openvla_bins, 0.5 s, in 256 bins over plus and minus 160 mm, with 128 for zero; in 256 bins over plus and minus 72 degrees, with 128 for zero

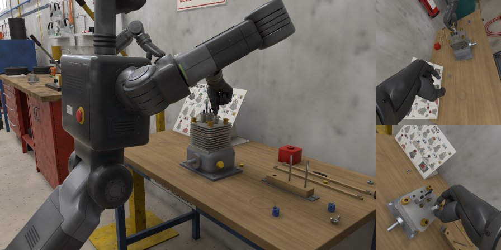R 104 -51 1168, 0 97 24, 48 -21 85, 0, tips 13 38 123, 19 58 125, 7 43 71, -10 40 63, -21 39 57. L -145 -239 1447, 1 97 24, -92 -9 38, 15, tips 15 -26 124, 15 -68 125, 7 -43 74, -10 -40 66, -22 -39 60. Base. Camera 1233, -1 -97 -24

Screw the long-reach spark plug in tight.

128 127 129 129 225 151 0 130 128 128 128 128 128 128 128 125 128 128 125 128 129 125 128 128 128 128 128 128 38 128 128 128 128 128 128 128 128 128 128 128 128 128 128 128 128 128 128
